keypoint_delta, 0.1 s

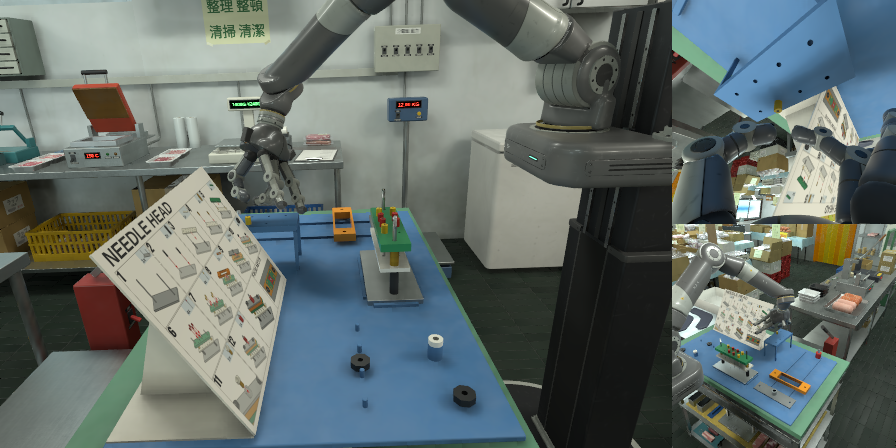R -200 283 905, -27 89 -37, 79 -1 -61, 18, tips 0 -22 158, 30 124 157, 0 20 160, -30 122 159. Base. Camera 458, -1 35 94, 100 3 0

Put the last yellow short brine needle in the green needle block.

R496501496486498514487499501t500500500i500500500m500500500r500503497 B500500500
